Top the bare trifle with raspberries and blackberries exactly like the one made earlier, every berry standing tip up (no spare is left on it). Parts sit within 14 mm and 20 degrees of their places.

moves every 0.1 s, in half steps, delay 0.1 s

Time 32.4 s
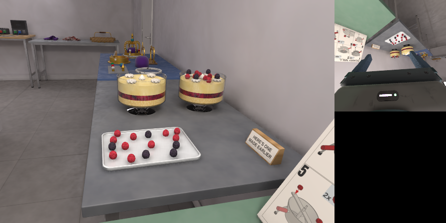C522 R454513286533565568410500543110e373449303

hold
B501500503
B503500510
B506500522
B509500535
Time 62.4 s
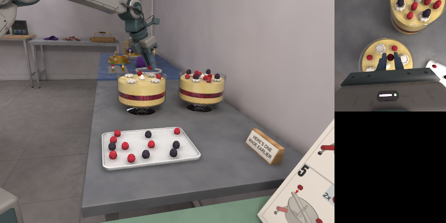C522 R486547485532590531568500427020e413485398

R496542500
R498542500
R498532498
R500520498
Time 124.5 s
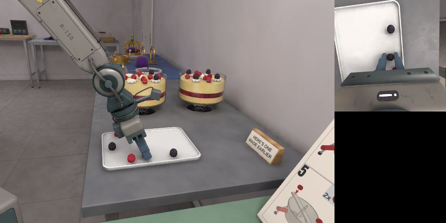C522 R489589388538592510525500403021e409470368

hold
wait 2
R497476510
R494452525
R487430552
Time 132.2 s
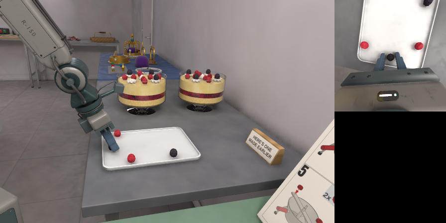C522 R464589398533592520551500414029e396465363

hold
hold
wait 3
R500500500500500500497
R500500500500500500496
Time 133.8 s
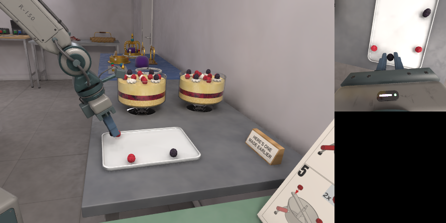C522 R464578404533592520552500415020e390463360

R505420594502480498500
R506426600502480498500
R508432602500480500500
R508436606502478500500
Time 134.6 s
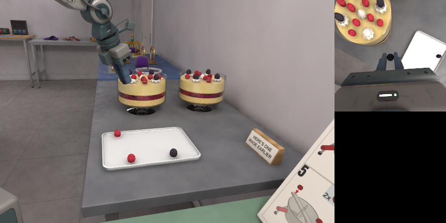C522 R466549447527591530575500434020e391466372

R511470607502482498500
R507482594
R503492574502494500500
R502498540502498500500
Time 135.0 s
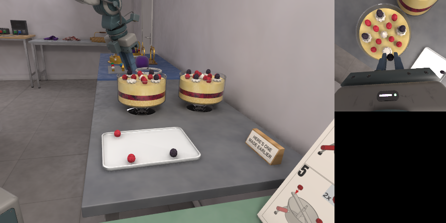C522 R468545465525591533580499440020e394470382

R503500514
hold
hold
hold
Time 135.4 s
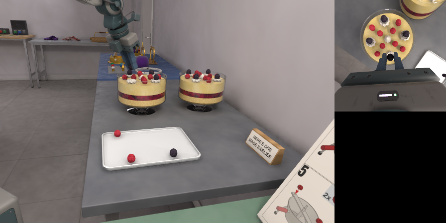C522 R468545468525591534580500440020e395472386

R500500500
R500502500
R498518500
R498536498
R498542498
R500538498
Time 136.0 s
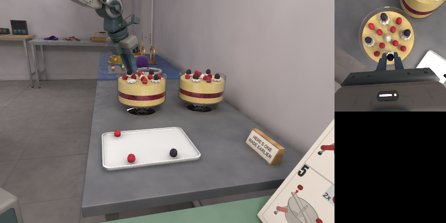C522 R468548468525591534580500440020e395472386

R500524500
R500514500500500500509
R500504500
hold
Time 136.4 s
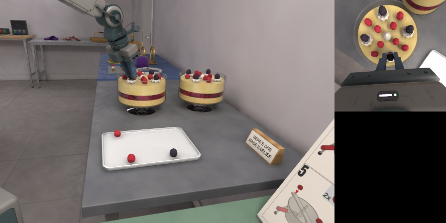C522 R468554468525591534580500440030e396473387

hold
hold
hold
R500476500
R498448496
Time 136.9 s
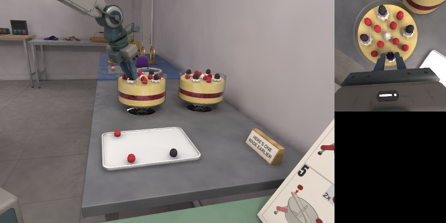C522 R468554468525591534580500440029e396473387

R494420482500502500500
R490414461500504500500
R484424435500508500500
R477446412498510502500
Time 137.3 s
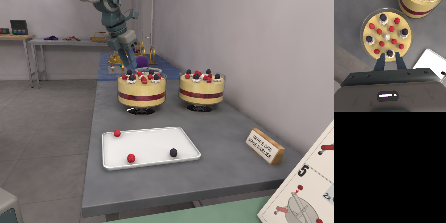C522 R467541465526591533580500439029e393470382

R474466402498510502500
R474478404498508502500
R478484418498506502500
R484488435
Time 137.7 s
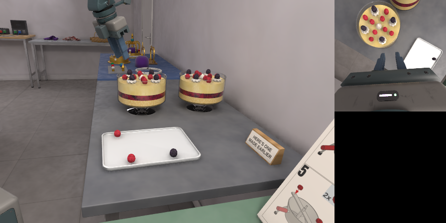C522 R462532446527591531576500434029e387464364

R490494465
hold
R500500500500502500500
hold
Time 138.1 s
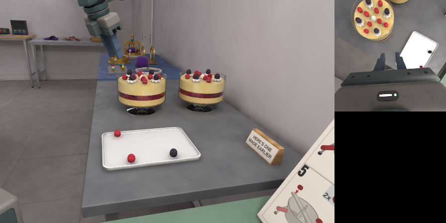C522 R460530438527591530575500433029e385463356

hold
hold
hold
hold
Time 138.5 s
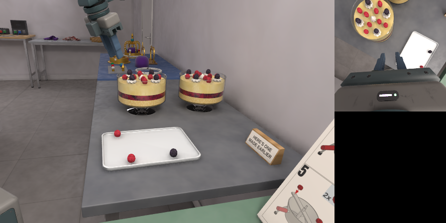C522 R460530438527591530574500433029e385463356

hold
hold
hold
hold
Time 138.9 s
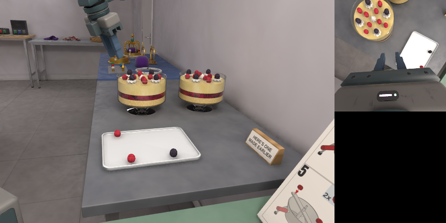C522 R460530438527591530574500433029e385463356

hold
hold
hold
hold
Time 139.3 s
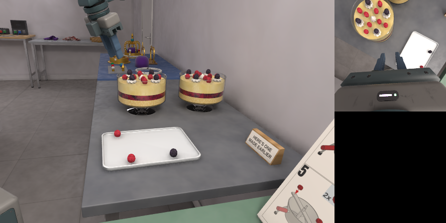C522 R460530438527591530574500433029e385463356

done
